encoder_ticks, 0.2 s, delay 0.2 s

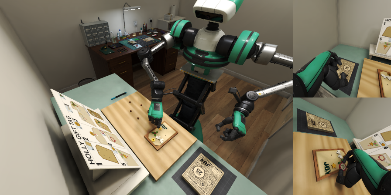R joints 69 25 -79 85 51 -52 28, 563 23 929, 5 3 -100, 81 59 6, 12, tips 17 27 107, 18 65 108, 6 44 65, -10 41 58, -22 41 52. L joints 24 92 -42 129 11 -39 128, 490 303 1020, 50 -42 -76, -79 -57 -20, 14, tips 17 -26 106, 17 -68 108, 7 -43 74, -10 -40 66, -21 -39 60. Torso joints 323. Base. Camera 953 272 1543, -56 -48 -67, -65 76 0
2833,2334,1149,3011,2624,1462,2366,12,17,27,107,18,65,108,6,44,65,-10,41,58,-22,41,52,2318,3095,1565,3519,2176,1606,3505,14,17,-26,106,17,-68,108,7,-43,74,-10,-40,66,-21,-39,60,323,0,0,2048

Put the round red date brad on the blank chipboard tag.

2833,2187,1143,2900,2507,1410,2523,0,17,29,105,18,60,106,6,44,65,-11,41,58,-21,41,52,2319,3094,1565,3519,2177,1605,3503,14,17,-26,107,17,-67,108,7,-43,74,-10,-40,66,-21,-38,60,323,0,0,2048
